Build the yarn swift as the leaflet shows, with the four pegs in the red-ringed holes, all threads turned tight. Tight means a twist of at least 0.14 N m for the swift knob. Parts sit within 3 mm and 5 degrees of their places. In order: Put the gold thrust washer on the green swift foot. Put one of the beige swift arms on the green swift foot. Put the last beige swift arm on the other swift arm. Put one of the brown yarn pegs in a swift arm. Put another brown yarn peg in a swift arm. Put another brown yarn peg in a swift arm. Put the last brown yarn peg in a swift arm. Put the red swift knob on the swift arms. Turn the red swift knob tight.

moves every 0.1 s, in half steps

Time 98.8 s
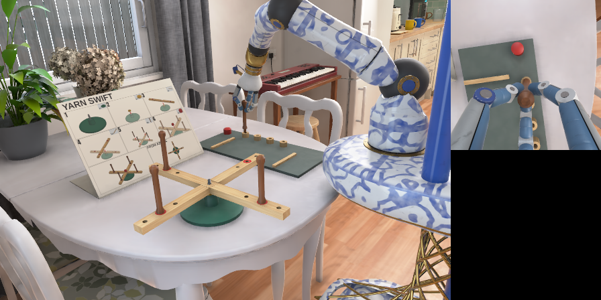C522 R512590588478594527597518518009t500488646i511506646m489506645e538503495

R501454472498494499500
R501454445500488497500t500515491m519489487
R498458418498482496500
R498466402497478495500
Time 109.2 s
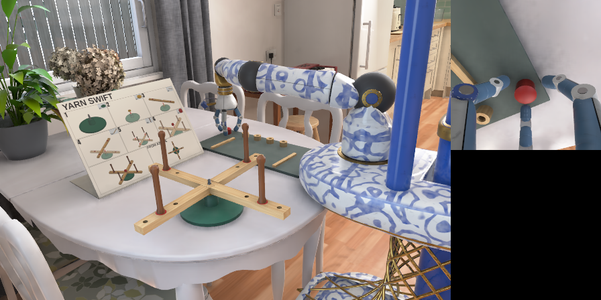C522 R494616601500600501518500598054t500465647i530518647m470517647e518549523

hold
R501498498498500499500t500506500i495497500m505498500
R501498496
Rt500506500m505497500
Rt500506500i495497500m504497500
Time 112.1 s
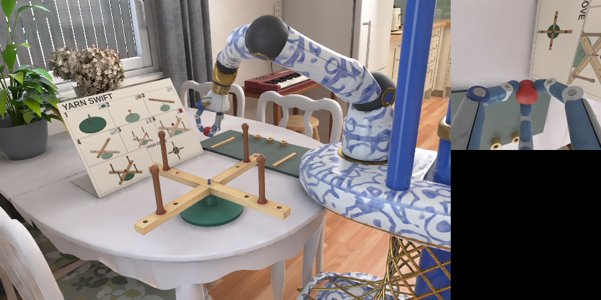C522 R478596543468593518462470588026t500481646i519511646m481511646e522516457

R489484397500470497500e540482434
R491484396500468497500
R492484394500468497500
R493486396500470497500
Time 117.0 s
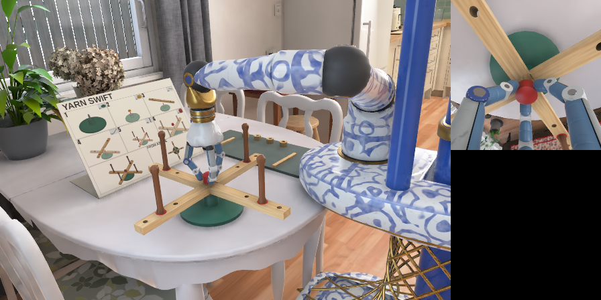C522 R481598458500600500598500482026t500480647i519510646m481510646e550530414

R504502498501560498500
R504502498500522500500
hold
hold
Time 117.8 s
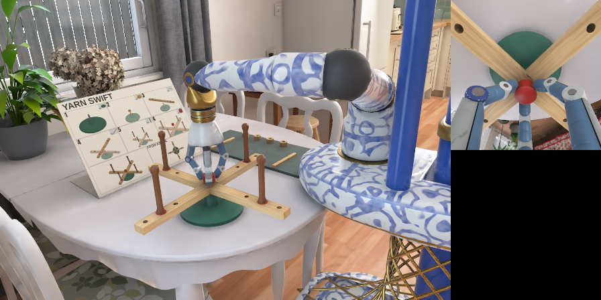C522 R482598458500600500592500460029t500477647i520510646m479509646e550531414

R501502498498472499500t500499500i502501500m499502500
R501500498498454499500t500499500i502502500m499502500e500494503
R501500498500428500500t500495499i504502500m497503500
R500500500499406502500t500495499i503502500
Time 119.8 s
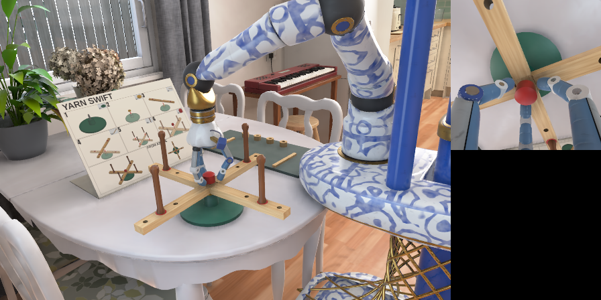C522 R482598458501600500400501502039t500473646i524513646m476514646e551503432

R499500502499396502500
R500500500499396502500
R500498500500396500500
R500498500500396500500
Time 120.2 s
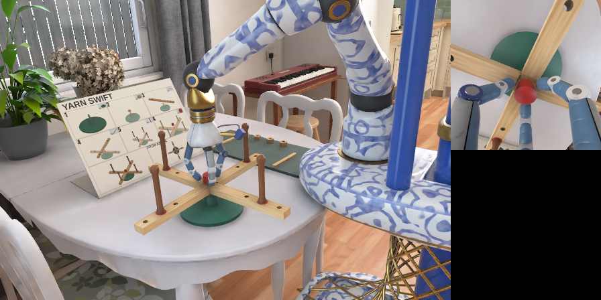C522 R481598458500600500436501423039t500473646i524513646m476514646e551498439

R500498500497396500500e497488521
R500498500497396500500
R500500500500396500500e499498507
R499500502500396500500e501504496
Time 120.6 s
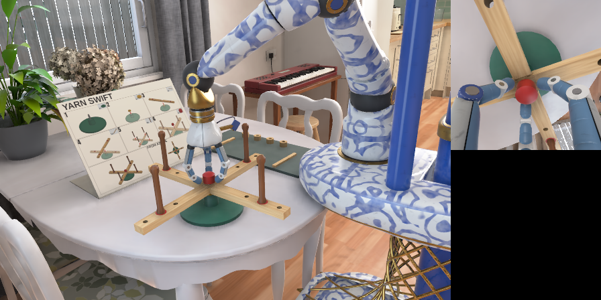C522 R481598458501600500510500401039t500473646i524513646m476514646e550495443

R500500500499396502500e500504494
R500500500499404502500
R500500500500440500500e499496504
R500498500500480500500
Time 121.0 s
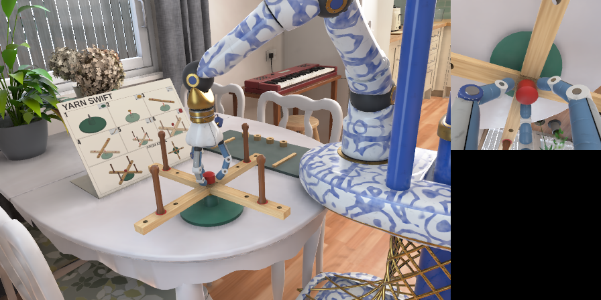C522 R481598458501600500561500421039t500473646i524513646m476514646e550495443

hold
R502500501500500500500
hold
R500500500t500503500i498499500m502499500
R500500500500502500500t500505500i496498500m504498500
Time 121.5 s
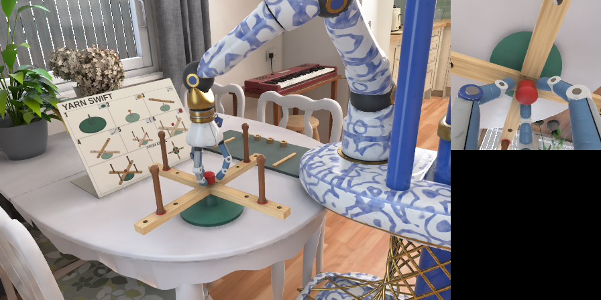C522 R481598458501600500562500422038t500473647i524513646m476513646e550495443

R500500500500504500500i496498500
R500498500500506500500t500505500i496498500m504498500
R500498500500506500500t500505500i499500500m504498500
R500500500500508500500t500502500m504498500
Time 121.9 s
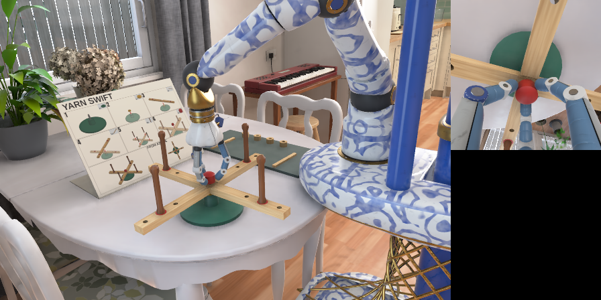C522 R481598458501600500559500420030t500478647i521512647m481511647e550495443

R500500500500514500500t500502499i496498499m502499499
R500500500500530500500t500506497i490495496m507496496
R500500500500548500500t500509496i487493494m510494495
R500500500500572500500
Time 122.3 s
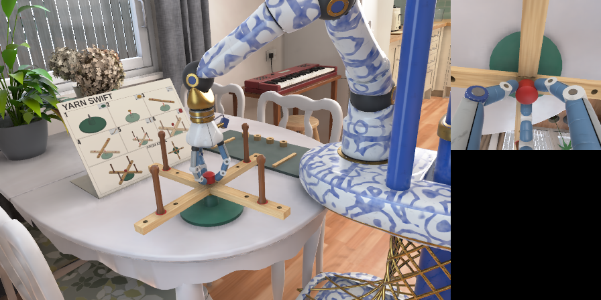C522 R481599458501600500540500408027t500479646i520511647m482511646e550497440

R500500500501592498500t500509496i487494494m509493495
R500500500501602498500t500510496i486493494m510492495
R500498500501604498500t500511495i484492493m511492494
R500498500502604501500t500512495m512492494
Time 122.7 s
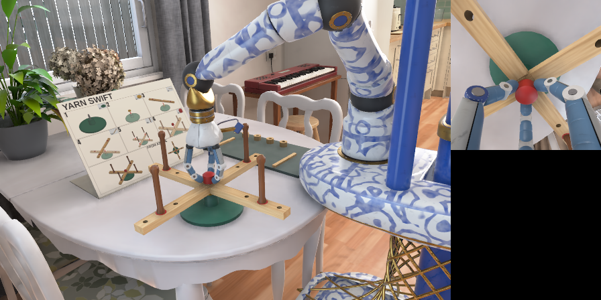C522 R481599458501600500476500403026t500479646i520510646m483510646e551502433

R500500500502604501500
R500500500500604500500
R498500499501604498500
R498500499501604498500
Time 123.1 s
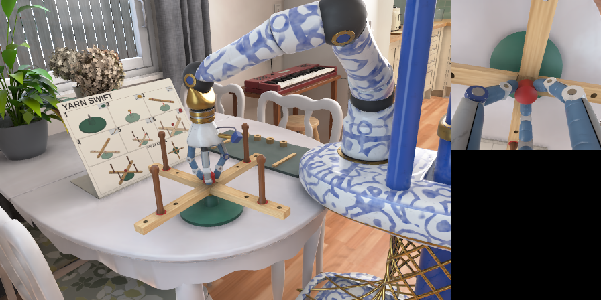C522 R481599458501600500409501458026t500479646i519510646m482510646e551508427

R498500499500602500500
R500498500500604500500
R500498500500604500500
R497500500503604500500e497538476
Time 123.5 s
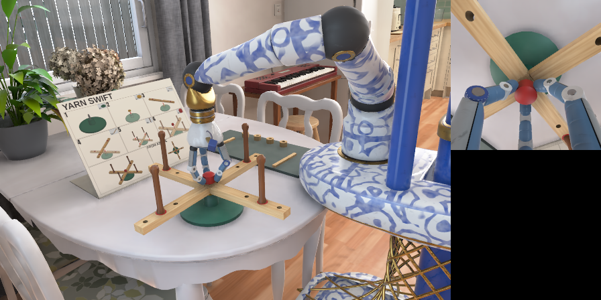C522 R481599458501600500403501525026t500479647i519510646m482510646e551515422

R497500500503604500500
R497500500500604500500
R499500502500604500500
R499498502503604500500i488492493m514493493
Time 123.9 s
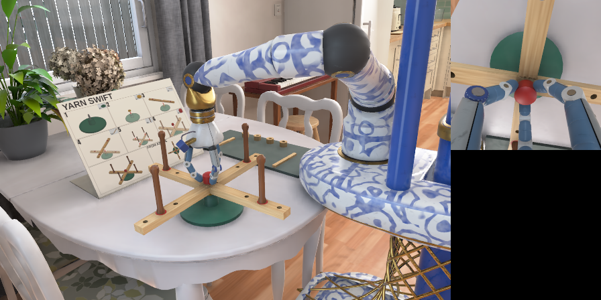C522 R482599458501600500459500591026t500479647i518510646m481509646e550522418

R499498502503604500500e496532486
R499500502500604500500
R499500502500604500500e497508497
R499498502503604500500
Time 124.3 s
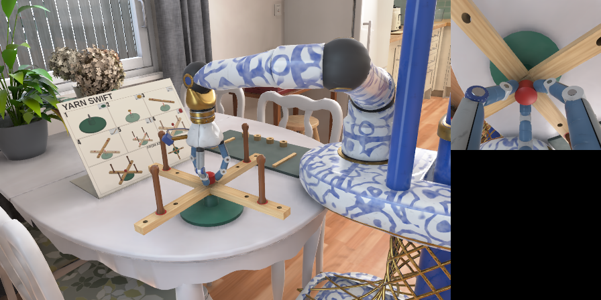C522 R482599458501600500526500596026t500479646i518511646m481510646e550527416

R497498503503604500500e498506499
R497500503500604500500e499494504
R497498503500604500500
R499498502501604498500e500494503
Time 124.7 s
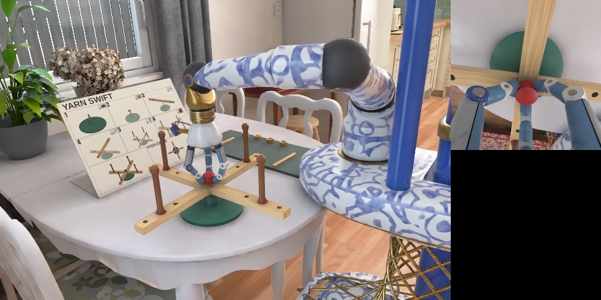C522 R481599458501600499591500540026t500480646i519511646m482511646e550528415

R499500502503606500500i487490493
R500498503503604500500
R500498503501596498500
R500498503500560500500
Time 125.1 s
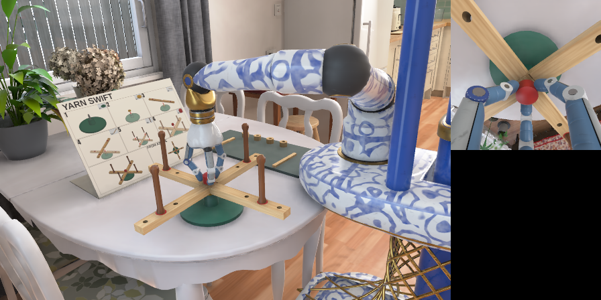C522 R481599458500600500594500465026t500480646i520511646m483511646e550530414

R500498503500522500500
hold
Rt500510495i487492494m511491494
Rt500508496i489494495m509493495
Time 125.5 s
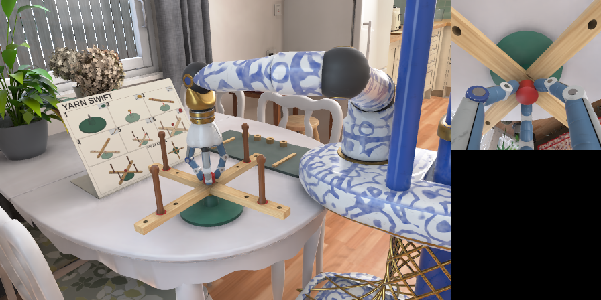C522 R481599458500600500590500456026t500480646i520511646m482511646e550530414

R499498502500496500500t500503499i496498499m503498499
R499498502500494500500t500499500i501500500m500501500
R502498501500492500500i501500500m499501500
R502500501500488500500t500498500i502500500m499501500
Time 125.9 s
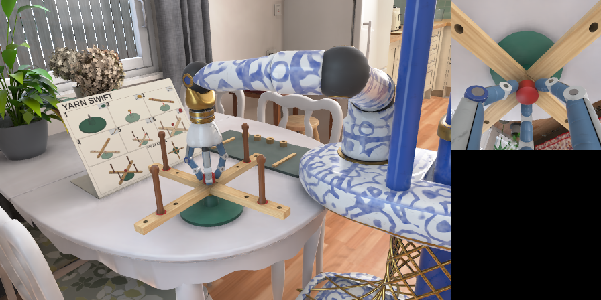C522 R481599458500600500591500459030t500479646i521512647m481512646e550530415

R500500500500472500500t500498500i502500500m499501500
R500500500500454500500t500496500i504501500m497502500
R502500501500428500500
R500500500500408500500i501500500
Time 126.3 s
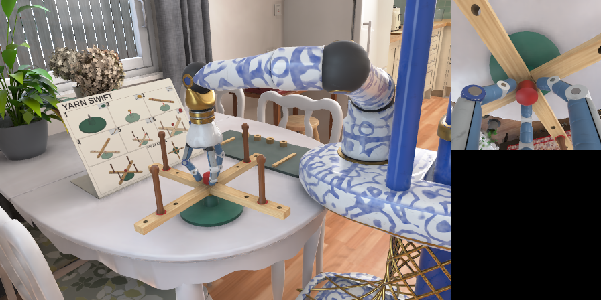C522 R481599458501600500599499485035t500476646i523513647m479513646e550527416

R500498500500398500500t500498500i500501500m499500500
R500498500497394500500
R502498501497394500500m499500500
R500500500499396502500t500499500m499500500
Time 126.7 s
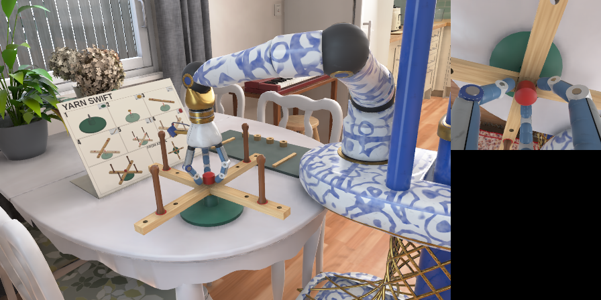C522 R481599458501600500575499566038t500473646i524514647m477514646e550520419

R501500498499396502500e501476514
R500498500500396500500
R500498500499396502500
R500500500499396502500
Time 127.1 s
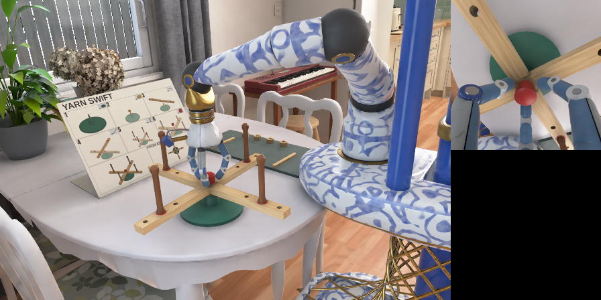C522 R481599458501600500505500600039t500473646i524514647m476514647e551514423

R502500501500396500500
R500500500498396499500
R500498500497394500500
R500498500499396502500
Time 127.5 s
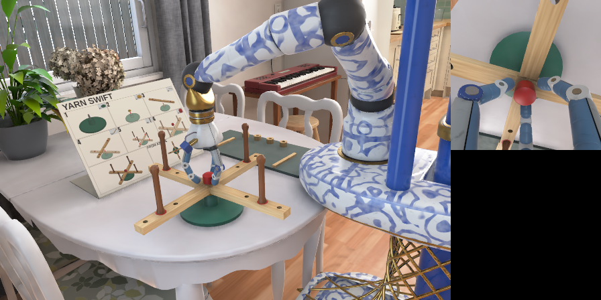C522 R481599458501600500431501573039t500473646i524514647m476514647e551507428

R501498498500396500500
R500498500500396500500
R500500503497396500500
R502500501497396500500
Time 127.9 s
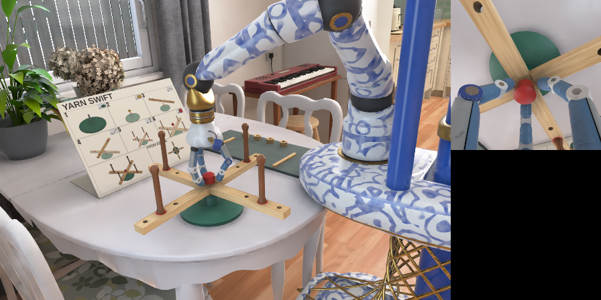C522 R481599458501600500400501502039t500473646i524514647m476514647e551501435

R500498500500396500500
R500498500500396500500
R500498500499396502500
R500500500499396502500e500490516
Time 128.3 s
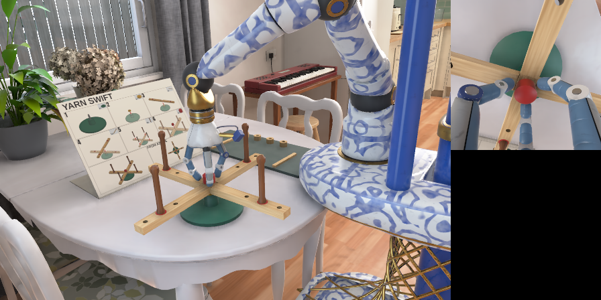C522 R481599458500600500429500430039t500473646i524514647m476514647e550496442

R500500500500396500500e500500500
R501500498500396500500e500504494
R502498501498396499500e501502496
R500498500498396499500e500500500
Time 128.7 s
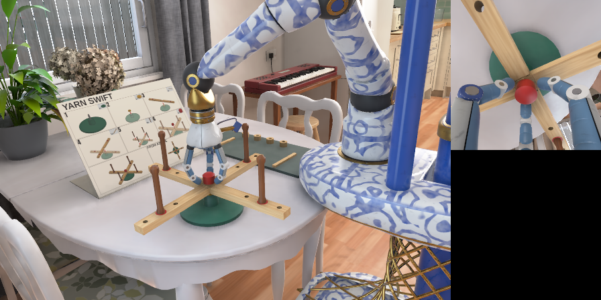C522 R481599458501600500501500400039t500473646i524514647m476514647e550496442

R500500500499396502500e499500502
R500500500499404502500
R500500500500440500500
R500500500500478500500
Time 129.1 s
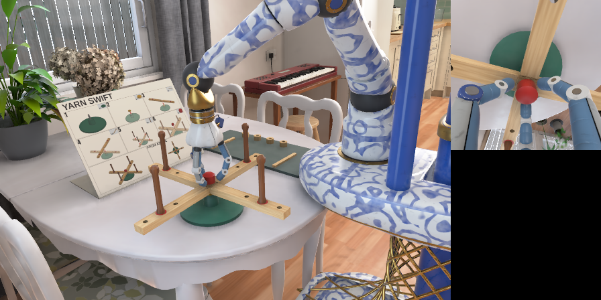C522 R481599458501600500561500421039t500473646i524514647m476514647e550495443

hold
hold
R500498500500504500500t500502500i497499500m502499500
Rt500504500i495497500m504498500
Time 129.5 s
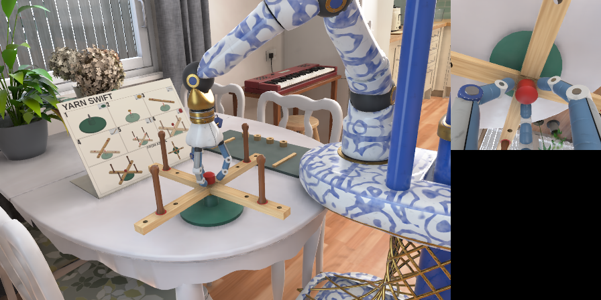C522 R481599458501600500562500421039t500473646i524514647m477514647e550495444

R502500501500506500500t500504500
R502500501500508500500t500504500i495497500m504497500
R500500500500510500500t500504500i499500500m504497500
R500500500500514500500t500504500m504497500
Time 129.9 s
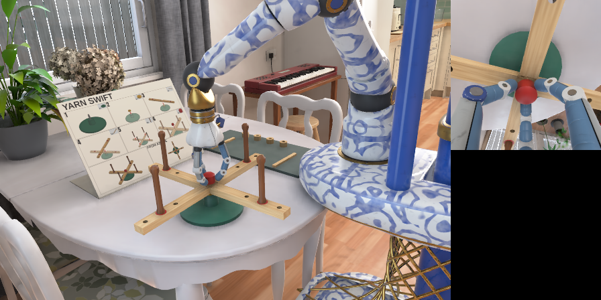C522 R481599458501600500557500418030t500477647i520512647m481511647e550495443

R500500500500528500500t500502499i495497498m503498499
R500500500500546500500t500506497i488493495m508495496
R500500500501570498500t500508496i486492494m510493494
R499500502501592498500i487494494
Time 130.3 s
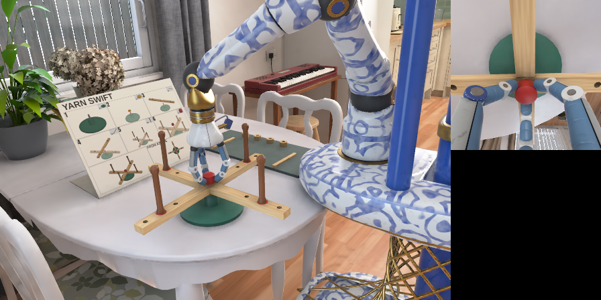C522 R481599458501600500533500406027t500478646i519510647m482511647e550497440

R500500500502602501500t500509496i486493493m511493494
R500500500502604501500t500510496i485493493m511492494
R499500502501604498500t500511495i484492492m513492493
R499500502501604498500
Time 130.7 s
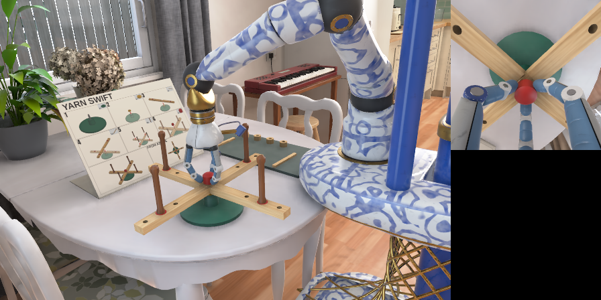C522 R481599458501600500449501414026t500478646i519510646m482510646e551503432

R500500500500604500500
R500498500500604500500
R500498500501604498500
R500498500503604500500
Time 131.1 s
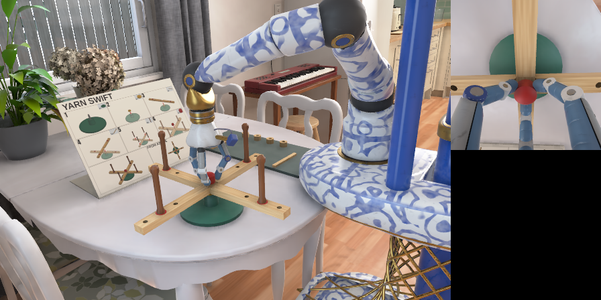C522 R481599458501600500403501476026t500478646i518510646m483510646e551509426

R500498500503604500500
R500500500500604500500
R499500502500604500500
R500498500501604498500
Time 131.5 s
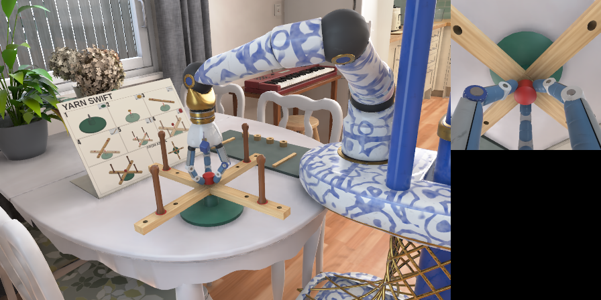C522 R481599458501600500415501552026t500478646i518510646m482510646e551516421

R500498500503604500500e497536479
R500498500503604500500
R500498500500604500500
R499498502500604500500
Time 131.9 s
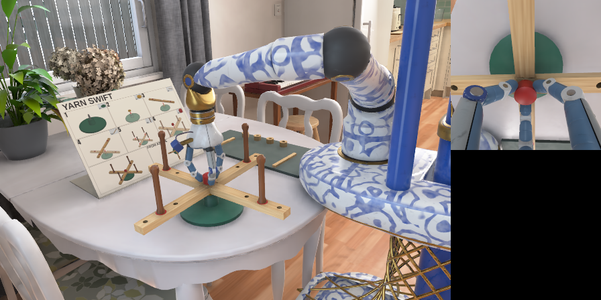C522 R481599458501600500477500597026t500478646i518510646m482510646e550523417

R497498500501604498500e496532486
R497498500501604498500
R499498502502604501500e500502500
R499498502502604501500i486492493m515491492
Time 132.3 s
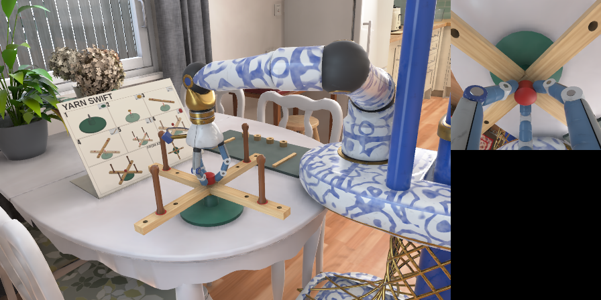C522 R481599458501600500553500585026t500479646i517511646m481510646e550527415

R499498502501604498500e500492503
R497498500501604498500
R499498502500604500500
R499498502503604500500
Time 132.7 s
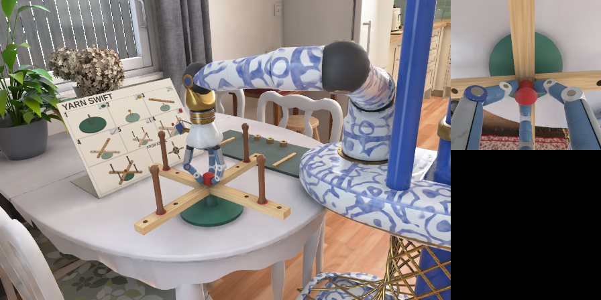C522 R481599458501600500598499521026t500479646i517511646m481511646e550528415

R499498502501604498500
R499498502500596500500
R499498502500560500500
R499498502500522500500
